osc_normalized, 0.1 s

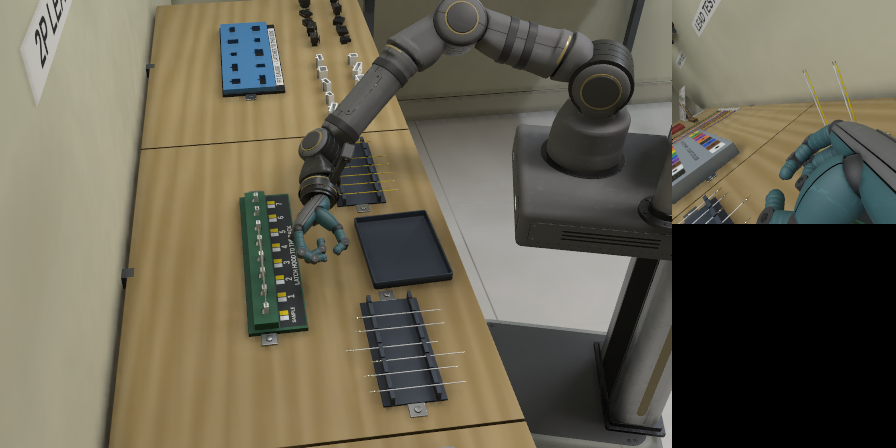R 462 378 887, -66 67 -34, 72 69 -2, 5, tips 15 27 91, 15 53 92, 5 36 62. Base. Camera 324 1222 1647, 12 -77 -63, -99 -16 0

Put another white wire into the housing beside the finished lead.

[-0.070, 0.023, -0.024, -0.083, -0.141, 0.156, 0.86, 0.000, 0.000, 0.000, 0.000, 0.000, 0.000, 0.000, 0.000, 0.000, 0.000, 0.000, 0.000]
